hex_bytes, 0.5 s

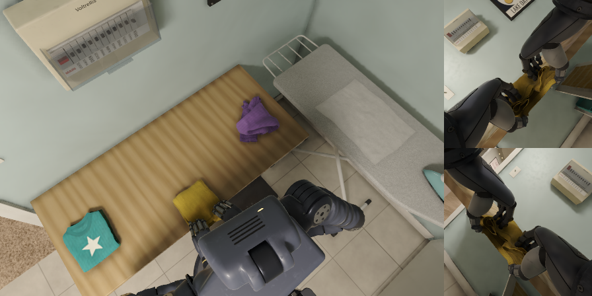R -7 1262 227, -48 77 42, -70 -62 34, 38, tips 15 21 124, 21 74 125, 4 73 126, -12 70 122, -28 73 109. L -82 1262 167, -31 76 57, 17 63 -76, 39, tips 15 -20 125, 21 -74 126, 4 -73 125, -12 -69 122, -27 -90 109. Base. Camera 1266, 0 92 38, 100 0 0

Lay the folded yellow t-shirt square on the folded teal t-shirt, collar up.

7FB8587E9800800800C608028488017FF7AC8027FF7978048007897FF7FE78D80080B79F7EB800800800C748027AA8018018658027FF85C8098008627F9800800800800800800
